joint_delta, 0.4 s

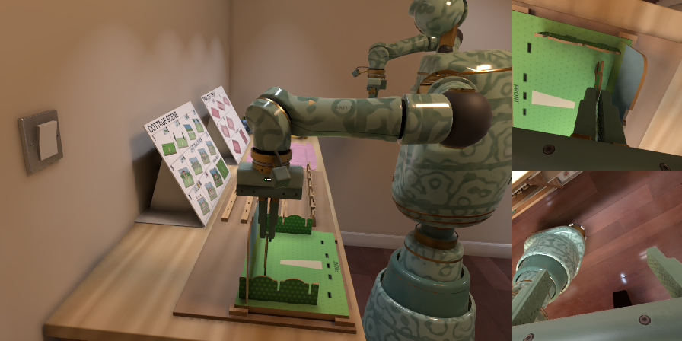R joints 31 120 -19 138 -92 89 -173, 283 -384 231, -1 0 -100, 0 -100 0, 110. L joints 86 95 -81 83 125 -106 -52, 344 646 143, 0 1 -100, 96 29 0, 5. Torso joints 318. Base. Camera 143 1210 461, 35 -88 -32, -92 -39 3

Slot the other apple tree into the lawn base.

L504499513498510476511503 B500500500
